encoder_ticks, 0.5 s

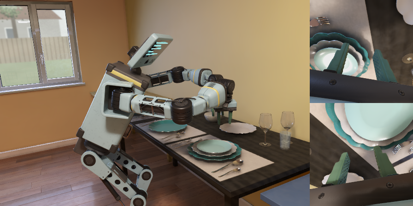R joints 110 32 -66 78 -95 97 134, 608 -188 166, 1 20 -98, -100 1 -1, 46. L joints 132 3 -106 58 -65 75 142, 610 -23 167, 0 -19 -98, 100 1 0, 46. Torso joints 364. Base. Camera 287 -1489 566, -4 98 -21, 100 2 -7
3300,2413,1291,2931,971,3157,3572,46,3549,2086,847,2713,1304,2902,3661,46,364,0,0,2048

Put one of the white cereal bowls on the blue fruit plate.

3300,2413,1291,2934,971,3157,3574,46,3549,2088,847,2715,1304,2902,3662,46,364,57,20,2234
